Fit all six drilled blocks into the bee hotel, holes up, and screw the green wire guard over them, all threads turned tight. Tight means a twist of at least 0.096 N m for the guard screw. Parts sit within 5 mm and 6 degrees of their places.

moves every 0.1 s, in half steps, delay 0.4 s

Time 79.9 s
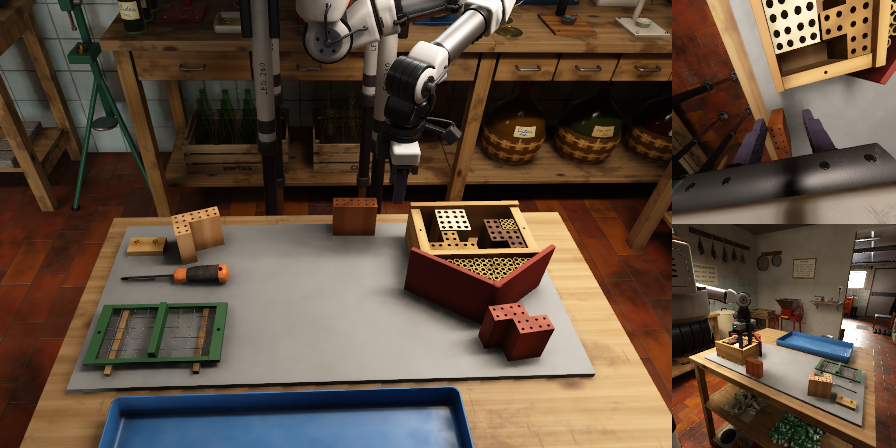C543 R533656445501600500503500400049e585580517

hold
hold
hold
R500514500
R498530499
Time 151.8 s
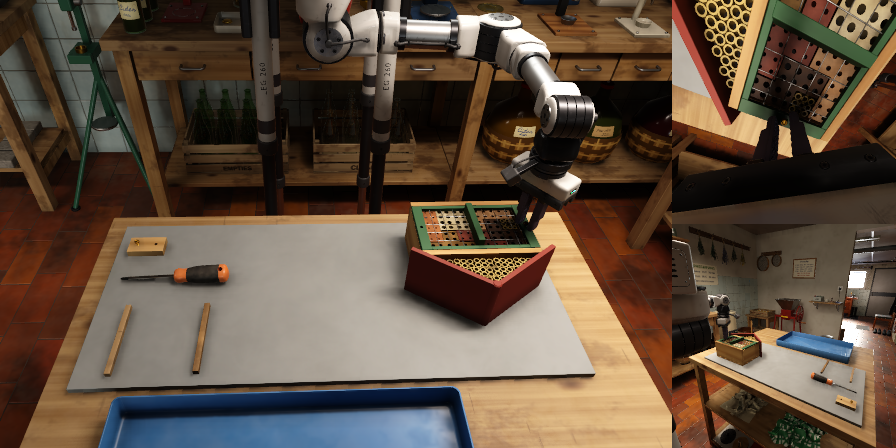C543 R597662431500600500428500570016e591609520

R500500500501380498500
R500498500500380500500
R500500500500382500500
R500500500501382498500
R500500500501380498500
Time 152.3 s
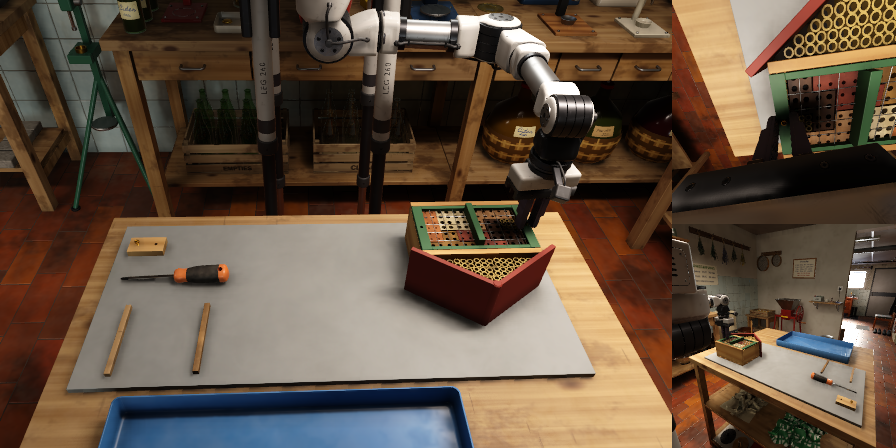C543 R597662431500600500404500474016e591610521

R500500500500380500500e500502500
R500500500500380500500
R500500500501382498500
R500498500501382498500
R499500502500380500500e501504498
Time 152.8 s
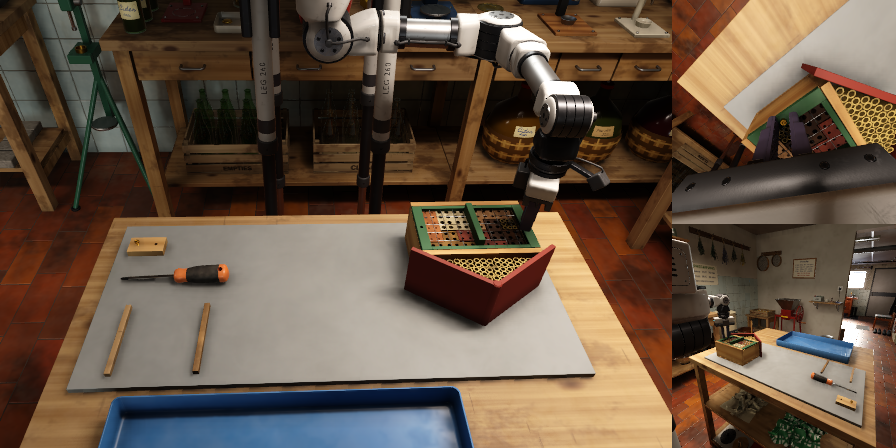C543 R597661431500600500474500403016e591608520

R499500502500380500500
R500500500501388498500
R500502500501428498500
R500500500500470500500
R500500500
